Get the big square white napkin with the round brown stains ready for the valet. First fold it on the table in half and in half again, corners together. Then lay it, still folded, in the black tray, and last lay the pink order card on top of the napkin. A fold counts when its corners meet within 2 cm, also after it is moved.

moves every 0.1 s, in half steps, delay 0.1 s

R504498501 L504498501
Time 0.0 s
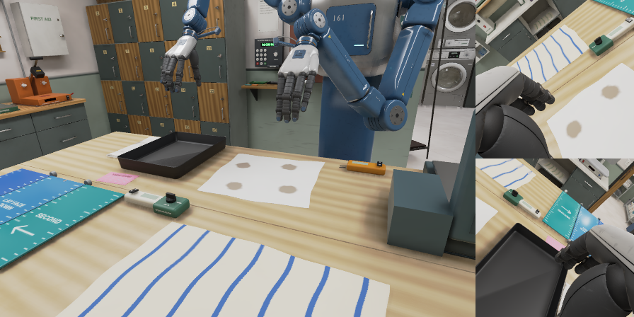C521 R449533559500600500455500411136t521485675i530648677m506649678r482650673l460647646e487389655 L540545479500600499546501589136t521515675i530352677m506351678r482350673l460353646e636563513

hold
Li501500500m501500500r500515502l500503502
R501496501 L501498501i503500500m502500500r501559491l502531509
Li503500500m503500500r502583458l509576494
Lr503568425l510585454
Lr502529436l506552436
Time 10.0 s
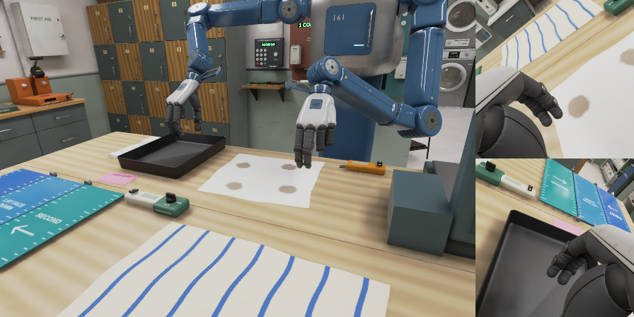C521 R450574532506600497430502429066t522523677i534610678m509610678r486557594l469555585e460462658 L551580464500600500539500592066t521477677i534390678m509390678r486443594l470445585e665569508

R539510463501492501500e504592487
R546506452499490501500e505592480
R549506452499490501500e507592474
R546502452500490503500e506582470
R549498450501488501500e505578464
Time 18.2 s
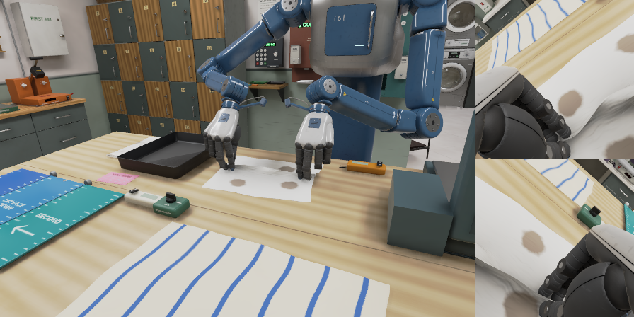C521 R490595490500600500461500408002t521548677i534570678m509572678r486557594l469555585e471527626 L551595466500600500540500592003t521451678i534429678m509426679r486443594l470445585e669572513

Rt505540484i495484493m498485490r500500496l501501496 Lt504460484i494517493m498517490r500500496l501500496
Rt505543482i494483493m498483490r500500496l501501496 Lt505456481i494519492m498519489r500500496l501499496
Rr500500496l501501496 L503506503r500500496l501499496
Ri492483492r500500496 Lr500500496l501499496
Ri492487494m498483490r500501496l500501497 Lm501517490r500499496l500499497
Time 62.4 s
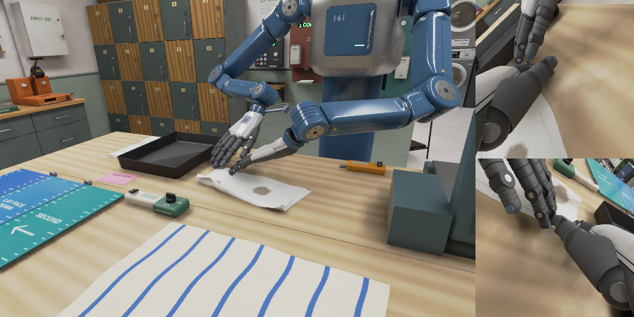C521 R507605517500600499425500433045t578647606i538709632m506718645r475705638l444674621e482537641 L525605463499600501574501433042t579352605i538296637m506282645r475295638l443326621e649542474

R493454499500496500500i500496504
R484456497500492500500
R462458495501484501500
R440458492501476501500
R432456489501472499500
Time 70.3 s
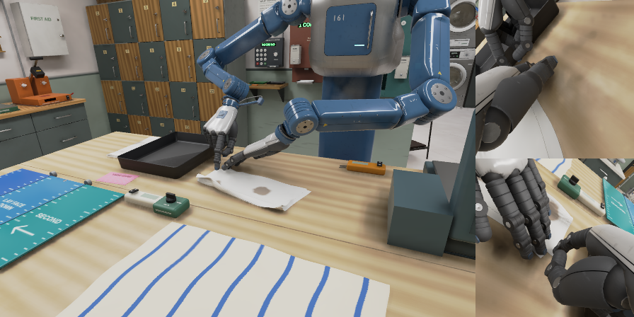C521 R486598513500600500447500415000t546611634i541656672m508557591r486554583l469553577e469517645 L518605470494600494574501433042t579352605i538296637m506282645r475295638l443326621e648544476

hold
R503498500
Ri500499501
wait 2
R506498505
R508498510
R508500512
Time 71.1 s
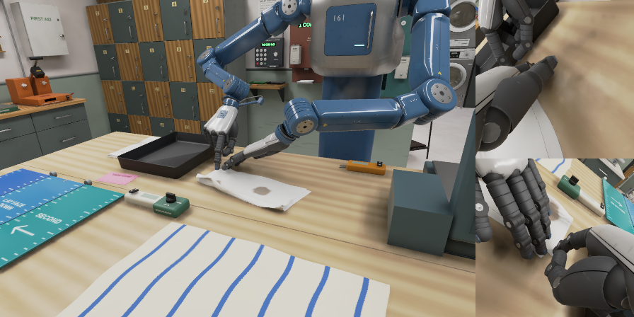C521 R487598513500600500447500415000t546611634i541656673m508557591r486554583l469553577e469517646 L518605470494600494574501433042t579352605i538296637m506282645r475295638l443326621e648544476

R508500512
R509498511
R509498511
R508498510
R506498511
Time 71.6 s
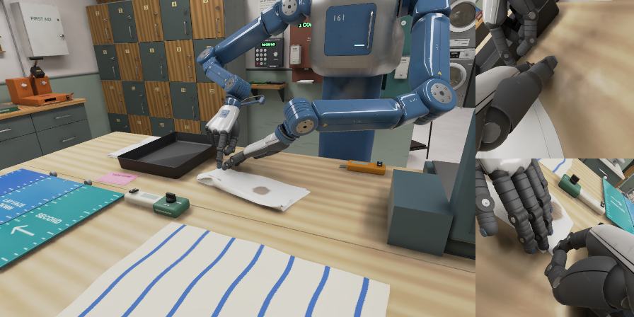C521 R488598516500600500447500415000t546611634i541656672m508557591r486554583l469553577e469515648 L518605470494600494574501433042t579352605i538296637m506282645r475295638l443326621e648544476

R508498512
R509498511
Lm500503502
hold
Ri499498500
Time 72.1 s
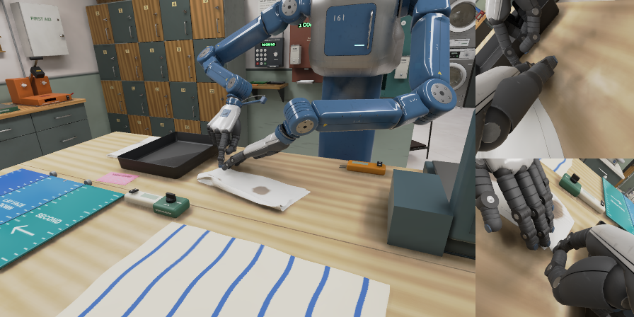C521 R489598518500600500447500415000t546611634i541656672m508557591r486554583l469553577e469514649 L518605470494600494574501433042t579352605i538296637m506283644r475295638l443326621e648544476

Lm500502503
hold
Lm500502503
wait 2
R503482503 L506478500
R504466504 L511460499499498499500
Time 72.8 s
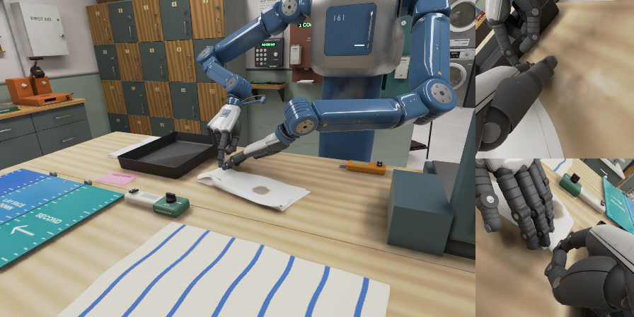C521 R489597518500600500447500415000t546611634i540655672m508557591r486554583l469553577e469514649 L518605470494600494574501433042t579352605i538296637m506283645r475295638l443326621e648544476

R506468503i501501500 L529456494500488497500m500499500
R509482502 L555468490503476497500m500498498
R509488502 L577478484506468497500
R509490502 L588482483506464497500
R511492502 L591482483506462497500
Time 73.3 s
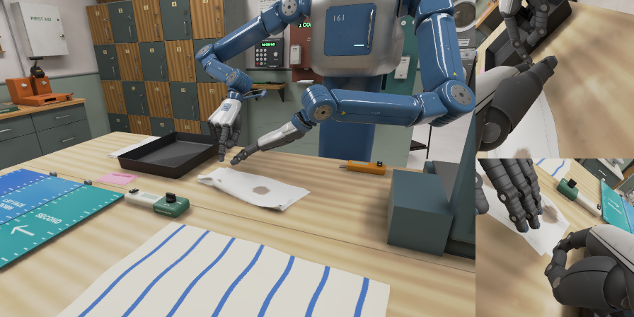C521 R491592518500600500447500415000t546611634i541656672m508557591r486554583l469553577e468511649 L531597467496600495585500448042t579352605i538296637m506283645r475295638l443326621e661545473

R513492501 L591482483505462494500
R516494501 L590486487505464494500
R518496498 L589490491505464494500
R521498495 L579498499504464496500
R522498493 L570502507501462499500
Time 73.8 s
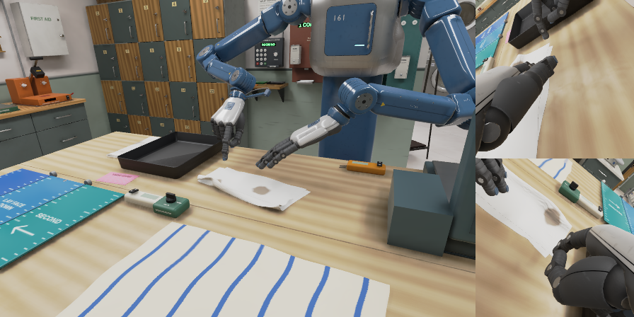C521 R494591518500600500447500415000t546611634i541656672m508557591r486554583l469553577e468513649 L554593464500600499598499481042t579352605i538296637m506282645r475295638l443326621e687549476

R524500492 L563508514501462499500
R526502489 L563512517500464497500
R528502487e509528476 L563514517500464497500
R529502486 L562514518499464499500
R529502486 L559514518499464499500
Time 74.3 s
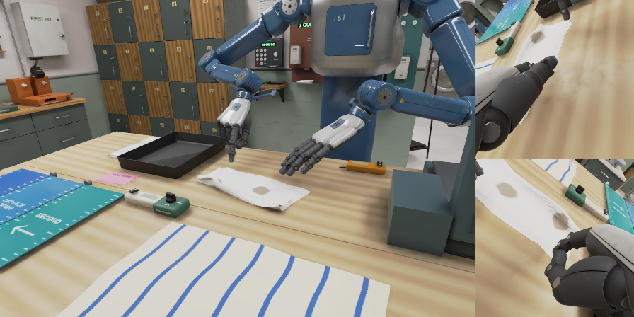C521 R500592515500600500447500415000t546611634i541656672m508557591r486554583l469553577e471519645 L570596467500600501599500516042t579352605i538296637m506282645r475295638l443326621e706555486

R529504489 L555512517500468497500
R521502492 L545510513500476497500
R514500494 L530506508500484497500
R508500497 L516504506500492497500
hold
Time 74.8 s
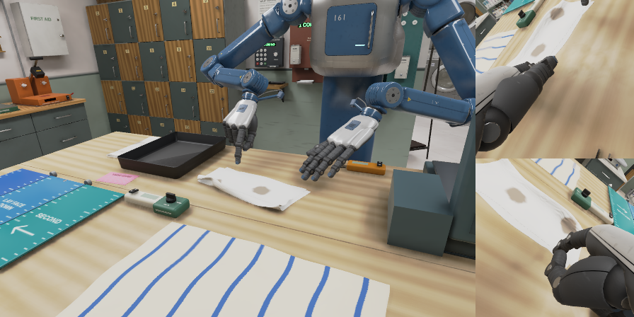C521 R505593512500600500447500415000t546611634i541656672m508557591r486554583l469553577e473525641 L582598470500600501592500539042t579352605i538296637m506282645r475295638l443326621e717558497

L501500501499500499500
L500498500
hold
hold
R492498503 L500500497
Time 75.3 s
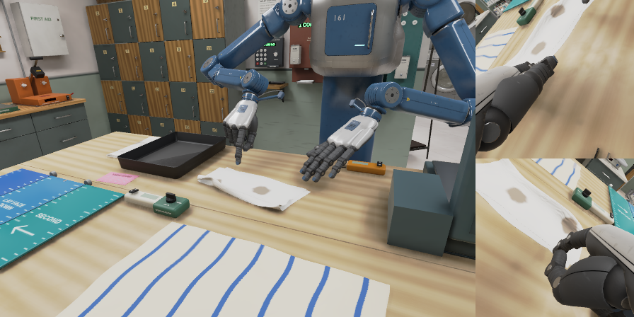C521 R505593512500600500447500415000t546611634i541656672m508557591r486554583l469553577e473526641 L582599470501600500592499539042t579352605i538296637m506282645r475295638l443326621e717559498

R480500507 L497502492
R472504510 L494504489
R469506513 L494508489
R472510510 L495512490
R479512508 L498516493
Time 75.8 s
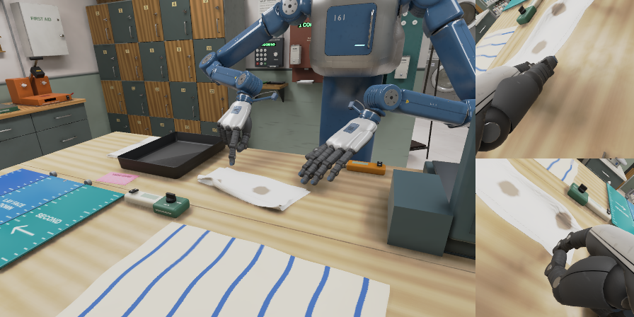C521 R499594514500600500447500415000t546611634i541656672m508557591r486554583l469553577e472522644 L580600467501600500592499539042t579352605i538296637m506282645r475295638l443326621e715559497

R489512506 L500516494
R496510504 L501512499
L503506500
R501500501
hold
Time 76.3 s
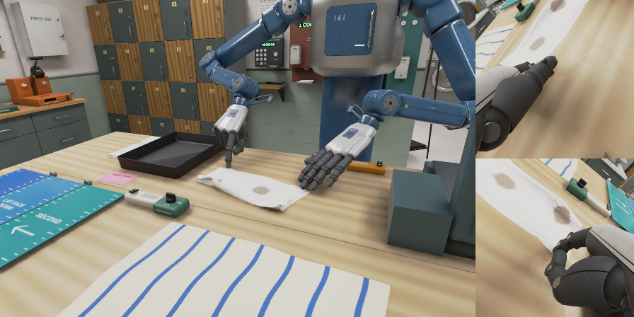C521 R496597515500600500447500415000t546611634i541656672m508557591r486554583l469553577e471520646 L579604466501600500592499539042t579352605i538296637m506282645r475295638l443326621e715559498

hold
L501498501
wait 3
R503500500
L503500500
R503500503
hold
Ri499500500
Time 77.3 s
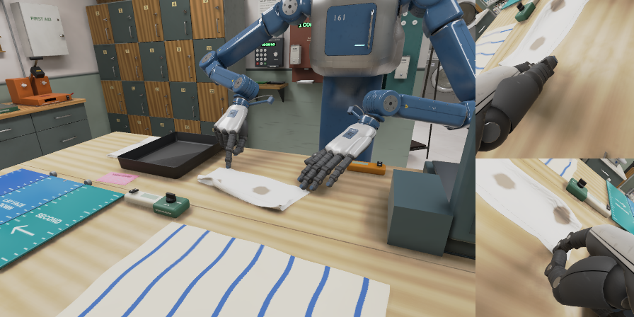C521 R496598515500600500447500415000t546611634i541656672m508557591r486554583l469553577e471520646 L579604466501600500592499539042t579352605i538296637m506282645r475295638l443326621e715559498

hold
hold
Ri500499501
R503500500
hold
R501500501i500499500
R501500501
L501498501
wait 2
R499498504i499498500
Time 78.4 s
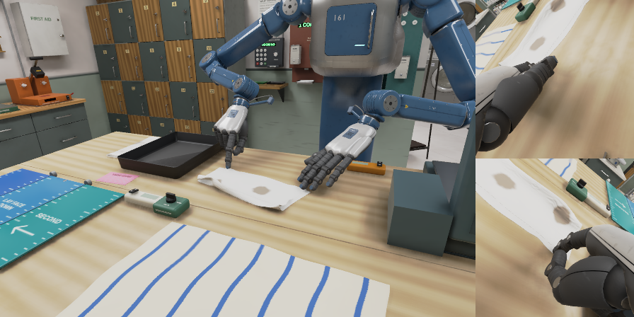C521 R496598515500600499447499415000t546611634i541656672m508557591r486554583l469553577e471520646 L579604466501600500592499539042t579352605i538296637m506282645r475295638l443326621e715560498

R495498506
R493500505
R493500505
R495498506i500500501 L504500498
R493498507
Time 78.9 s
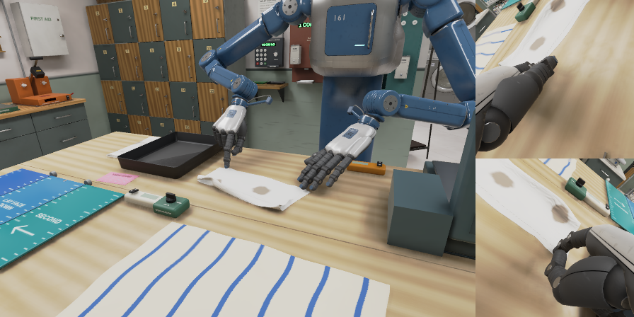C521 R495598516500600499447499415000t546611634i541655672m508557591r486554583l469553577e471519647 L579604466501600500592499539042t579352605i538296637m506282645r475295638l443326621e715560498

R492500506 L506498497
R492500506 L506498497
R493500505 L506498497
R495500506 L506500497
hold
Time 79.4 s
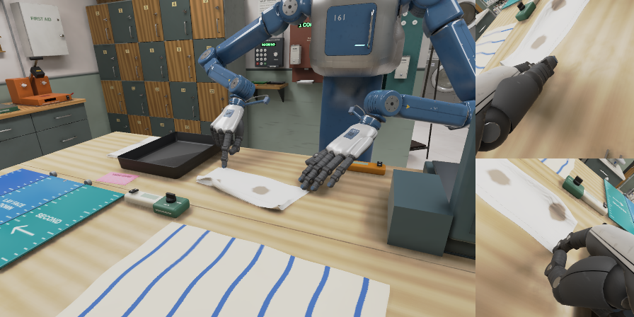C521 R492598517500600499447499415000t546611634i541656672m508557591r486554583l469553577e470516648 L580604466501600500592499539042t579352605i538296637m506282644r475295638l443326621e715559497

R500500503503500500500 L503498500
hold
hold
hold
Ri498498501 L501494501
L501490501
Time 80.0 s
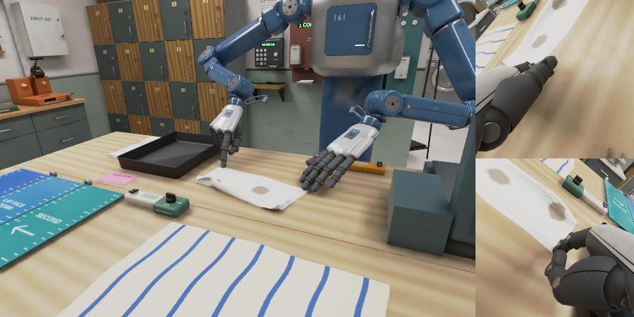C521 R492598517500600500447499415000t546611634i541657672m508557591r486554583l469553577e470516648 L580604465501600500592499539042t579352605i538296637m506282644r475295638l443326621e716559497

L497490506
L493494510
L491498513
Ri499497500 L492500512
L496502507
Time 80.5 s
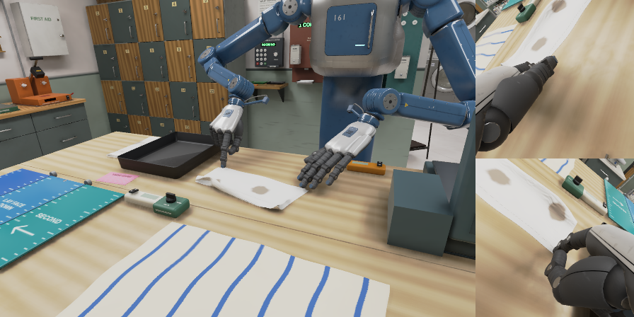C521 R492598517500600500447499415000t546611634i541656672m508557591r486554583l469553577e470516648 L579603467501600500592499539042t579352605i538296637m506282645r475295638l443326621e714560497

L500504503
Ri500498501 L501506501
L501506501
hold
hold
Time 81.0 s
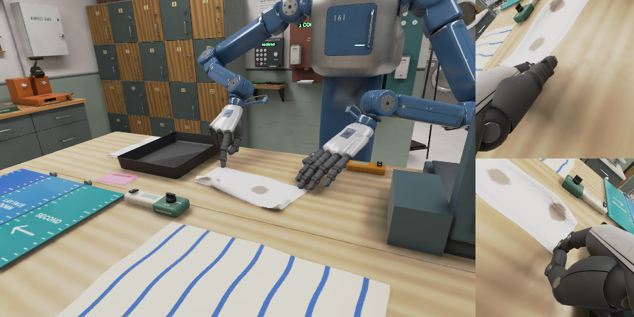C521 R491598517500600500447500415000t546611634i540656672m508557591r486554583l469553577e470516648 L578604468501600500592499539042t579352605i538296637m506282644r475295638l443326621e713560498

hold
L503500500
hold
Ri500499501 Lm500501501
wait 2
Lm500501502
Ri501499501
L506498497m500502502
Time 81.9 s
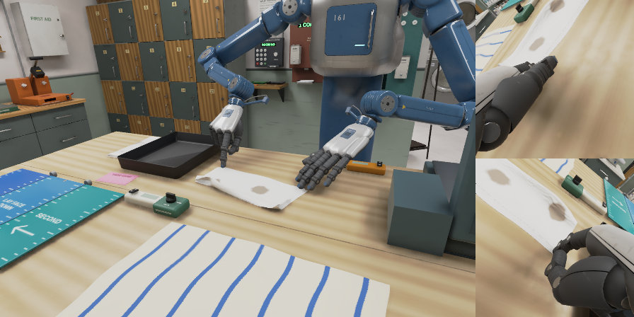C521 R491598518500600500447499415000t546611634i540656673m508557591r486554583l469553577e470516648 L578604468500600500592500539042t579352605i538296637m506281644r475295638l443326621e714560498

Ri501499500 L510498495m500502502
L511500494
L510500495
Ri500499500 L510500495m499502502
L510500495
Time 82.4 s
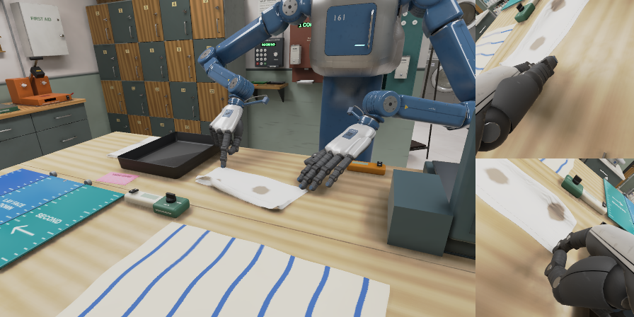C521 R491598518500600500447499415000t546611634i541656672m508557591r486554583l469553577e470516648 L579604466500600500592500539042t579352605i538296637m507282644r475295638l443326621e715560498

L507500495
hold
L503498500m498502502
Ri499498501
hold
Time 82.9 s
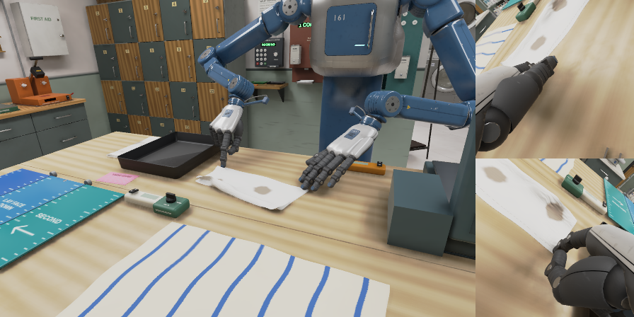C521 R491598518500600500447500415000t546611634i541656672m508557591r486554583l469553577e470516648 L580604466500600500592500539042t579352605i538296637m506282645r475295638l443326621e716559498

hold
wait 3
R503482503 L503482500
R503464503 L503464500m499501502
R504454498i500499500 L504452501m500500501
R507456498i500501500 L510452504m501499499
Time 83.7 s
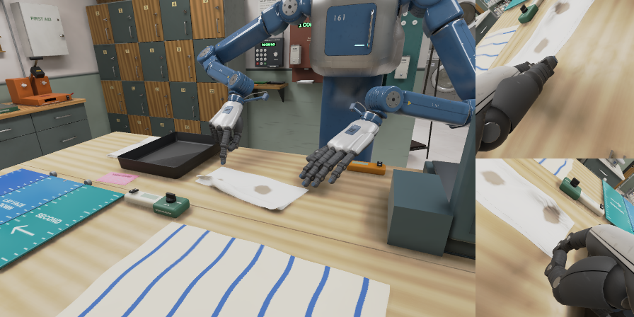C521 R491593518500600500447500415000t546611634i540654673m508557591r486554583l469553577e469514648 L580599465501600500592499539041t579352605i538296637m505283646r475295638l443326621e716559497

R508456497 L517448502
R513454495e491490486 L521440503
R517452494e491492483 L529432504
R520452493 L534430504
R517458494 L530440503
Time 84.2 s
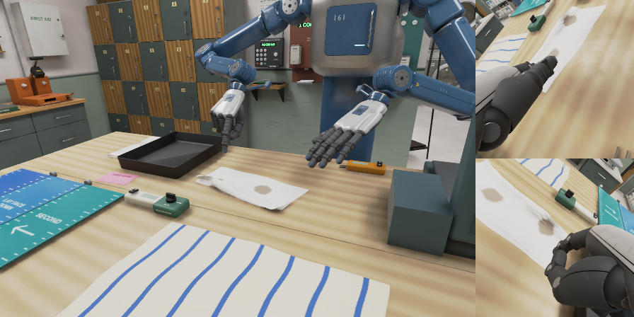C521 R494582516500600500447500415000t546611634i541656673m508557591r486554583l469553577e466510647 L585584466500600500592500539042t579352605i538296637m506283645r475295638l443326621e718555493

R513470495 L523458505
R507484498 L513478504
hold
hold
hold
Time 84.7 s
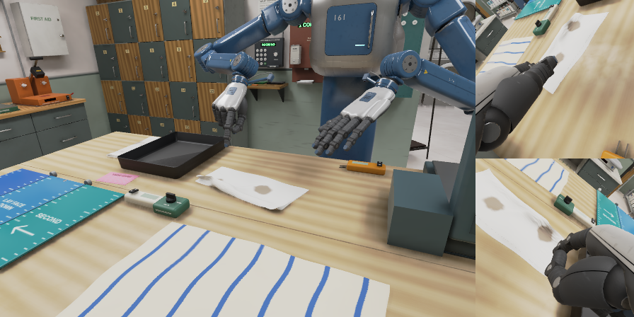C521 R496577515500600501447500415000t546611634i541656673m508557591r486554583l469553577e466510645 L589577467501600500592499539042t579352605i538296637m506283645r475295638l443326621e721552490

L503498500
Rt500491511i499499500m500498506
Rt496462533i497497502m499500533r500500502l500500501
Rt486411545i495493504m499536574r500501505l501500502
Rt481397530i494490505m501582576r500503509
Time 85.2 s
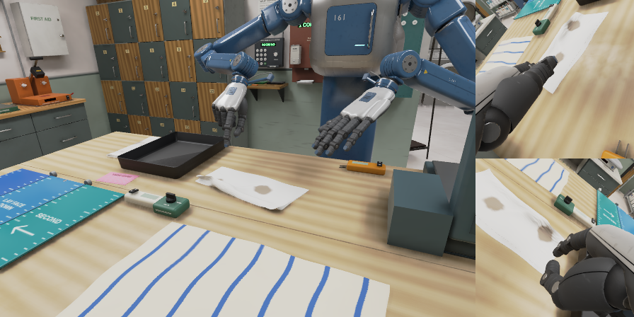C521 R496577515500600501447500415000t545586659i538654674m507554615r486554584l469553578e466510645 L589577466501600500592499539042t579352605i538296637m506283645r475295638l443326621e721552490

Rt481424508i496496502m502578546l501502505
Rt487456493m502548510l501501504
Rt494481495m501523499r500501502
Rr500501502l500501502
hold
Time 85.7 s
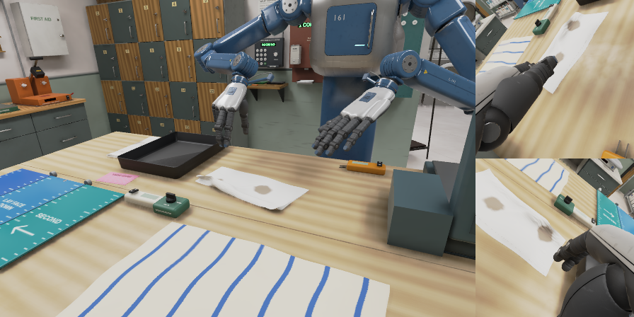C521 R496577515500600501447500415136t522485676i533648677m509645678r486557593l470554583e466510645 L589577466501600500592499539042t579352605i538296637m506283645r475295638l443326621e721552490

hold
hold
R505496488500492500500t500508501i500493501m500496500 L508492500
R507496474500484500500t500511501i500490501m500492500 L515486498
R509496460500476500500t500513501i500489501m500490501 L521478495
R512496448497468500500t499511500i500490500m500489500 L528476493
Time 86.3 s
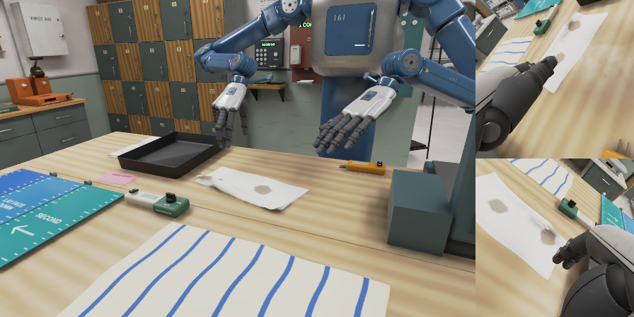C521 R496577513500600501452501412130t522492676i533641678m509645678r486558594l470555584e466511643 L590575466501600500592499539042t579352605i538296637m506283645r475295638l443326621e722551489

R511496443497464500500t499510500i500490500m500489500 L531472493
R513494441499464499500t500510500i500490500m500490500 L531470493
R514494440499464499500t500510500i500490500m500490500 L531472493
R513494439497464500500t500511500i500489500m500490500 L531472493
R511496440496464499500t500511500i500489500m500489500 L529472494
